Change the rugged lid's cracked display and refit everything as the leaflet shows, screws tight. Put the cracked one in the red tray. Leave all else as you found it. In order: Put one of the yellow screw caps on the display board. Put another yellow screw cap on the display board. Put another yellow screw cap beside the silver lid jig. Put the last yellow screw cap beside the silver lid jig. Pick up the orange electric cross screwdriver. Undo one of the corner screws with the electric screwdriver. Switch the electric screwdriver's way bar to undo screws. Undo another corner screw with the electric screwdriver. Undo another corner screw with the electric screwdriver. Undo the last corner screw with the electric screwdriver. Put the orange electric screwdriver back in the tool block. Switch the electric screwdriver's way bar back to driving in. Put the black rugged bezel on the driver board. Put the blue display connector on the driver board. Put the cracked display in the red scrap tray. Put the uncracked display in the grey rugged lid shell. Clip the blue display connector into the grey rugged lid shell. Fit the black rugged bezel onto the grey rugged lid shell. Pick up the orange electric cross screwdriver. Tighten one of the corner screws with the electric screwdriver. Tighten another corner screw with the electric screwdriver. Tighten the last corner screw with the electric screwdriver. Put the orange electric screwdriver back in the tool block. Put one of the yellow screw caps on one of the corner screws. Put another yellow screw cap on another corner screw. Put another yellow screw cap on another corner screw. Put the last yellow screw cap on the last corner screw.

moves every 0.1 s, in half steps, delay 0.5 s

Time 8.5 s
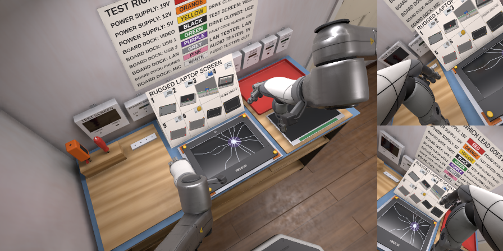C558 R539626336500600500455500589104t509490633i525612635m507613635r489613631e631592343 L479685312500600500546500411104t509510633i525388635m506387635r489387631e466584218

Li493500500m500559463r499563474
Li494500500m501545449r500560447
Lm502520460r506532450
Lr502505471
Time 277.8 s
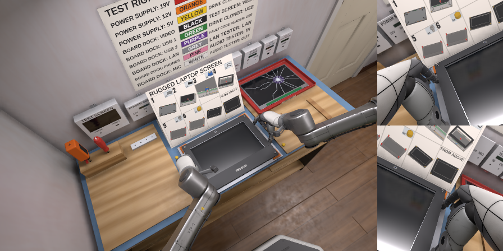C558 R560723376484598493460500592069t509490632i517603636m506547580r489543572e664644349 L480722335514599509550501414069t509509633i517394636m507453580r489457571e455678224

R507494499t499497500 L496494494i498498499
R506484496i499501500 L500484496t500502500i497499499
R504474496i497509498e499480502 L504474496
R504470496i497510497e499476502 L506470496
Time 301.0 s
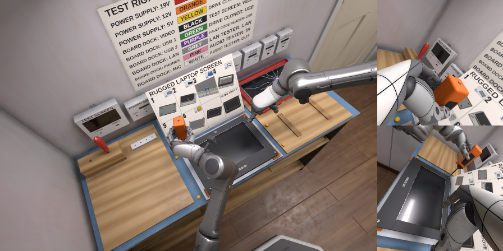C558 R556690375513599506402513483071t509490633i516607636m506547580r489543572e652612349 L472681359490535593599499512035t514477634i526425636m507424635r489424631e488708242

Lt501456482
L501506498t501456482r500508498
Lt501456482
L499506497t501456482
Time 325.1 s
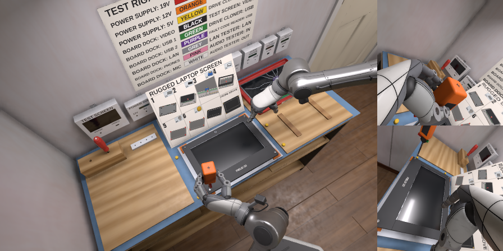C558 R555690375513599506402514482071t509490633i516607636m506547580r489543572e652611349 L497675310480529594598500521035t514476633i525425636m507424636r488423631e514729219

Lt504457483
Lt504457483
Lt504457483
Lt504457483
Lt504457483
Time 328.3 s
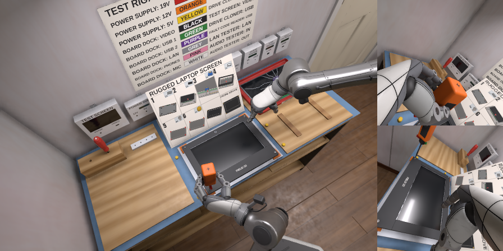C558 R555690375513599506402514482071t509490633i516607636m506547580r489543572e652611349 L497678310481532593598499521035t514476633i525425636m507424636r488423631e515729217

L497504501t503457483
L500506500t502457483e493498496
L501510498t502457483e493500492
L498516499t502457483
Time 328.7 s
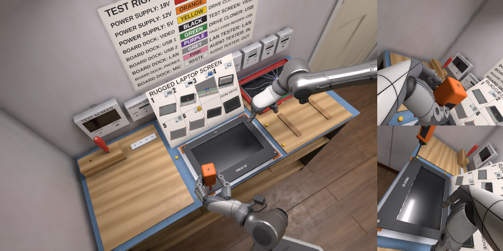C558 R556690375513599506402514482071t509490633i516607636m506547580r489543572e652611349 L497679310480532593598500521035t514476633i525425636m507424636r488423631e515730216

L498518499t502457483
L497518501t505457483i497527490
Lt505457483
L496518503t505457483
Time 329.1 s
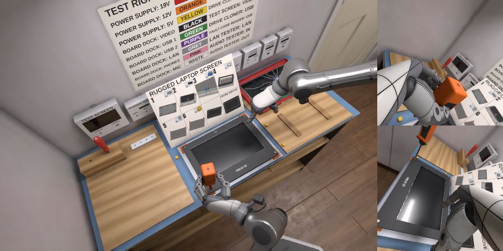C558 R556690375513599506402513482071t509490633i516607636m506547580r489543572e652611349 L497679310480531593598499521035t514476633i525425636m507424636r488423631e514729216

Lt505457483
Lt505457483
Lt505457483
Lt505457483
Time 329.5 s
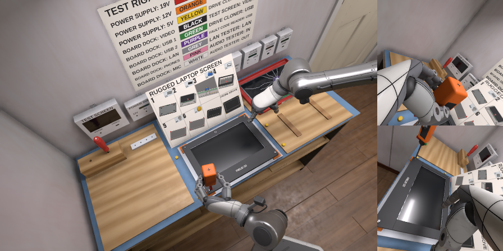C558 R556690375513599506402513483071t509490633i516607636m506547580r489543572e651612349 L497679310480531593598500521035t514476633i526425636m507424636r489423631e515730215

Lt505457483
Lt505457483
L496516503t505457483
Lt505457483
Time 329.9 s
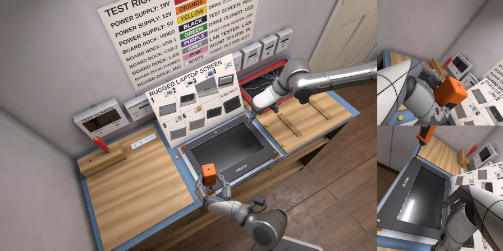C558 R556690375513599506402513483071t509490633i516607636m506547580r489543572e651612349 L497679310481531593598499521035t514476633i527425636m507424636r489423631e515730215

L497516501t505457483
Lt505457483
L497516501t505457483
Lt505457483
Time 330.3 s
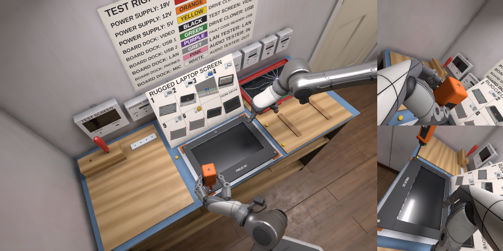C558 R556690375513599506402513482071t509490633i516607636m506547580r489543572e651612349 L497679310481531593598499521035t514476633i527425636m507424636r489423631e515730215

Lt505457483
L497516501t505457483
Lt505456483
L497514501t505454482i496524492r500505499
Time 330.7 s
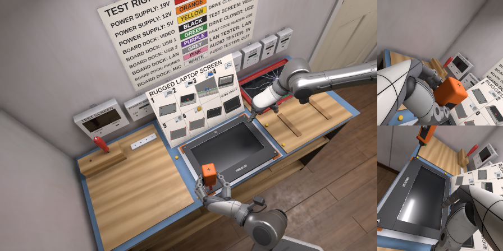C558 R556690375513599506402513482071t509490633i516607636m506547580r489543572e651612349 L497680310481531593598499521035t514476633i527425636m507424636r489423631e515730215

Lt505454482
Lt505454482
L497516501t505454482
Lt505454482
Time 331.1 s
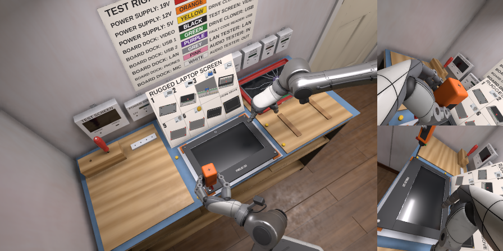C558 R556690375513599506402513482071t509490633i516607636m506547580r489543572e651612349 L497680310479531593598499522036t514479634i526427635m507427634r489426631e515730215

Lt505454482
Lt505454482
Lt505454482
Lt505454482
Lt505454482
L499518502t505454482
Lt505454482
Lt505454482
Lt505454482
Lt505454482
Lt505454482
Lt505454482
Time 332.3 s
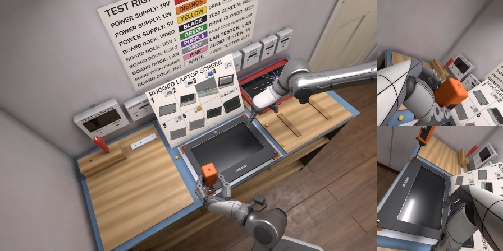C558 R556690375513599506402513483071t509490633i516607636m506547580r489543572e651612349 L497680310478530593597499523036t514479634i525427635m507427634r488427631e516730215

Lt505454482
Lt505454482
L497510501496502498500t505454482
L499504502496496498500t505454482
L501502503496490500500t506454482
R501498498 L502500501497486501500t505454482r500505499
R511498505502504501500 L501498498498490499500t505454482r500506499
R524500514502512501500e517494497 L501494498t505455482i497525491e499496515
R545504527504520502500e532490494 L501490498t505455482r501507498e494494513
R563506539504528502500e547492492 L501484498t505455482r501508498e494494513
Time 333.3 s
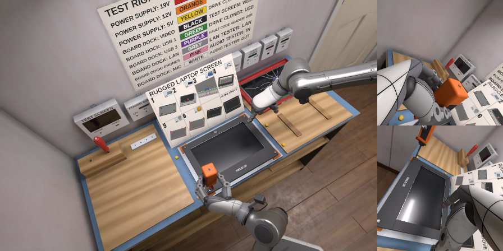C558 R556690375513599506402514482071t509490633i516607636m506547580r489543572e651612349 L497680310475531592596499526036t514479634i525427635m507426634r488426631e518730218

R576510545504532502500e552496490 L500482496500506500500t505455482e492496507
R579510549504534502500e551498488 L500482496500510500500t505455482r500507498e486496502
R576510549505534503500e548500489 L500478496503512499500t505455482
R576510549505534503500e544500489 L504476497503514499500t505455482
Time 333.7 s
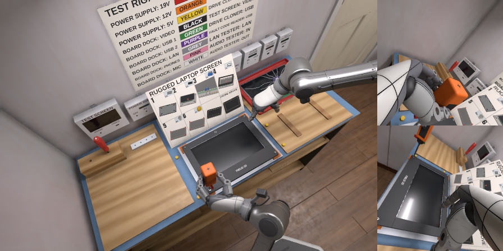C558 R559691378513599506402513488071t509490633i516607636m506547580r489543572e656610348 L497679310470532590595500532036t514478634i524426635m507426635r488426632e519730222

R575510547505534503500 L525478508502518501500t505455482
R570508544504532502500 L552480522502522501500t505455482
R553506533504524500500 L572486534502526501500t505455482e514496525
R534504522504514500500 L583492540502526501500t505455482e516496526
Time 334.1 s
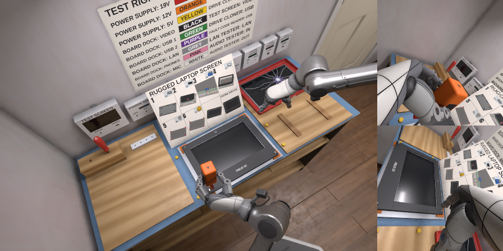C558 R574693388512599506401512512071t509490633i516607636m506547580r489543572e668609345 L497676310474532591596499527036t514478634i524426635m507426635r488426631e517729223

R513500509503506499500 L586496543501526498500t505455482e520496528
R504498502 L586496543501526498500t505455483e522494531
L586496543500526500500t504455483e522494531
L588496542500526500500t504455483e500488536
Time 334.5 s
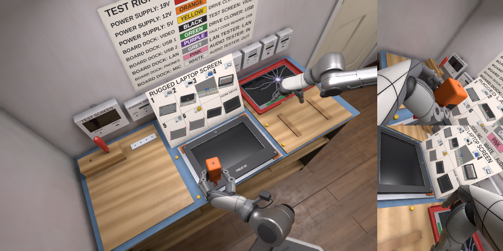C558 R590695398512599505407509535071t509490633i516607636m506547580r489543572e676609343 L505672314487531594599499514036t514478634i524426635m507426635r488426631e518728226

L588496542500526500500t504455483m499513495e482480540
L586496543500526500500t504455483e471474548
L585496545500526500500t504455483e473472549
L586496543501528498500t504455482e474468552
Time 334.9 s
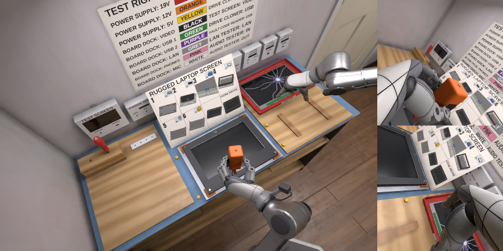C558 R593696401513599506409509540071t509490633i516607636m506547580r489543572e677609342 L524671324505531595600499495036t514478634i524426635m507426635r488426631e523727233

R500496496 L586494543501528498500t504455483e477466551
L584498542500526500500t504455483e477462554
L575508538500524500500t504455483e476464544
L561522531500520500500t504455483e484480523
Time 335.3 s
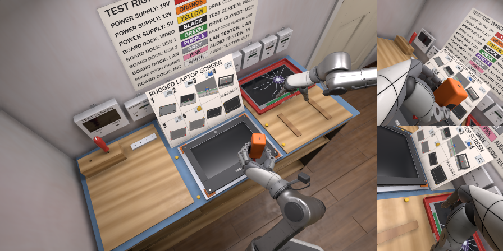C558 R593696401513599506409509539071t509490633i516607636m506547580r489543572e677609342 L544671334522531593597499477036t514478634i524426635m506426635r488426631e519722243

L534528517t504455483e493496501
L510528503t503455483e495506488
L500516496t503455483
L497504496t503455483
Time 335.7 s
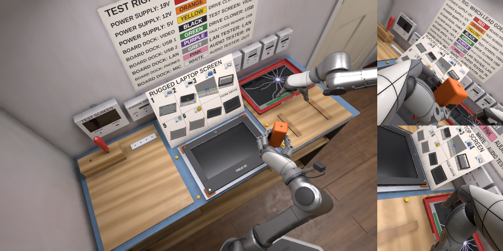C558 R593695401513599506409509539071t509490633i516607636m506547580r489543572e677609342 L563671344539531587591499459036t514478634i524426635m506426635r488426631e515714253

Lt503455483
Lt503455483
Lt503455483
Lt503455483
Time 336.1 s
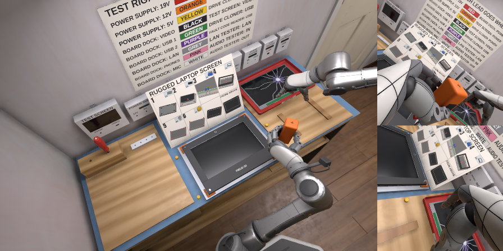C558 R593695401513599506409509539071t509490633i516607636m506547580r489543572e677609342 L569677347544531584588499453036t514478634i524426635m506426635r488426631e514715252

R497498496 L498496495t503455483
R496498494 Lt503455483
Lt503455483
Lt502455483
R499496497 Lt502456483
Lt502456483
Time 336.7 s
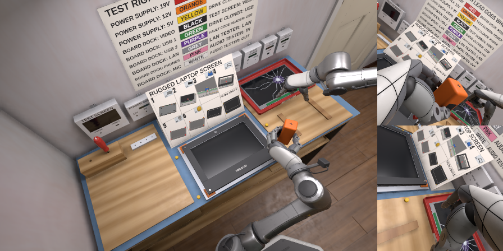C558 R593695401513599506409509539071t509490633i516607636m506547580r489543572e677609342 L569677347545531584588499453036t514478634i524426635m506426635r488426631e514715252

Lt502456483
L499496497503502499500t502456483
Lt502456483
L497496496504500500500t502456483
Lt502456483
L499498497504500500500t502456483
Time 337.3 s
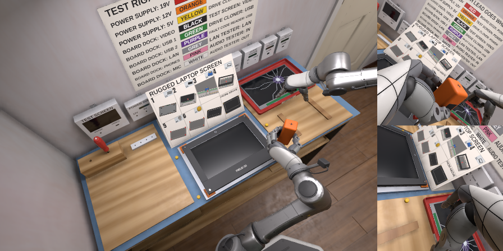C558 R592695400513599506409509539071t509490633i516607636m506547580r489543572e677609342 L569677347545531584588499453036t514478634i524426635m506426635r488426631e514715252

Lt501456483
Lt501456483m501513495
Lt501456483
Lt501456483m500513495
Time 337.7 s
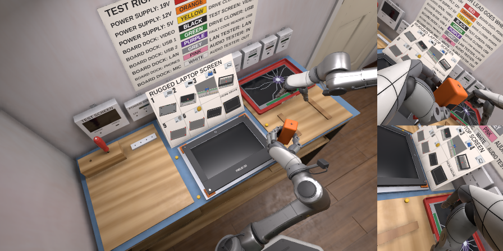C558 R592695400513599506409509539071t509490633i516607636m506547580r489543572e677609342 L569677347545529584588500453036t514478634i524426635m506426635r488426631e513715251

Lt501456483
Lt501456483
Lt501456483
L500500496t501456483
